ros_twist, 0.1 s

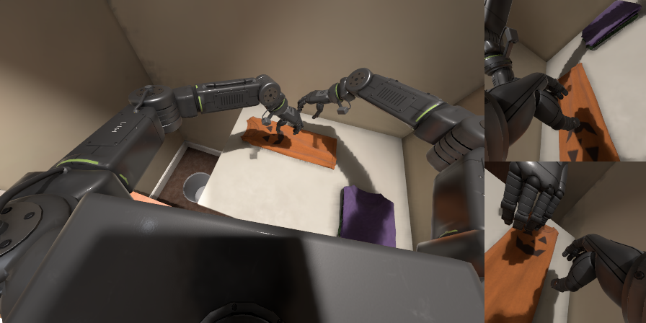R 624 -169 142, 4 3 -100, 37 93 4, 48, tips 13 9 104, 18 70 105, 3 69 105, -11 70 102, -23 71 92. L 519 -92 143, 4 -3 -100, -9 100 -3, 47, tips 12 -9 104, 17 -69 105, 3 -70 105, -11 -70 102, -23 -71 92. Base. Camera 117 10 639, 44 8 -89, 17 -99 0

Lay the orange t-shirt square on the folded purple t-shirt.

right_twist: {linear: {x: 0.033, y: 0.031, z: 0.020}, angular: {x: -0.06, y: 0.06, z: 0.34}}
right_gripper: {position: 0.048}
right_thumb: {thumb_x: 0.000, thumb_y: 0.000, thumb_z: 0.000}
right_index: {index_x: 0.000, index_y: 0.000, index_z: 0.000}
right_middle: {middle_x: 0.000, middle_y: 0.000, middle_z: 0.000}
right_ring: {ring_x: 0.000, ring_y: 0.000, ring_z: 0.000}
right_little: {little_x: 0.000, little_y: 0.000, little_z: 0.000}
left_twist: {linear: {x: -0.007, y: -0.060, z: 0.014}, angular: {x: 0.09, y: 0.08, z: -0.47}}
left_gripper: {position: 0.047}
left_thumb: {thumb_x: 0.000, thumb_y: 0.000, thumb_z: 0.000}
left_index: {index_x: 0.000, index_y: 0.000, index_z: 0.000}
left_middle: {middle_x: 0.000, middle_y: 0.000, middle_z: 0.000}
left_ring: {ring_x: 0.000, ring_y: 0.000, ring_z: 0.000}
left_little: {little_x: 0.000, little_y: 0.000, little_z: 0.000}
cmd_vel: {linear: {x: 0.000, y: 0.000}, angular: {z: 0.00}}
